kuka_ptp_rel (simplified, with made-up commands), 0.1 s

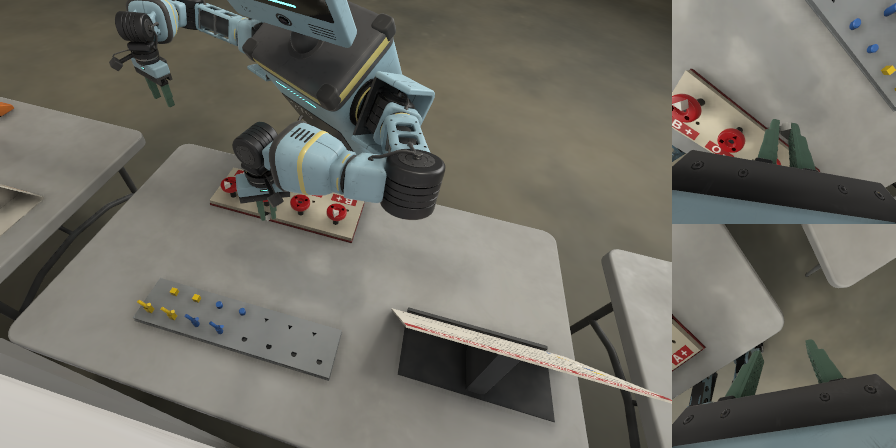R joints 131 80 -84 123 -81 101 -145, 400 -389 184, 0 -1 -100, 16 -99 1, 59. L joints 145 46 -106 123 -77 83 -47, 431 190 158, 1 1 -100, 87 -50 0, 14. Torso joints 319. Base. Camera 697 654 788, -46 -41 -79, -72 70 6

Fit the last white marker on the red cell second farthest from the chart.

R: PTP_REL {A1 -0.01, A2 -0.06, A3 -0.01, A4 -0.02, A5 -0.01, A6 0.00, A7 0.03}
L: PTP_REL {A1 -0.17, A2 -3.78, A3 1.03, A4 0.78, A5 0.53, A6 -0.88, A7 4.44}
L: GRIP(0.2)
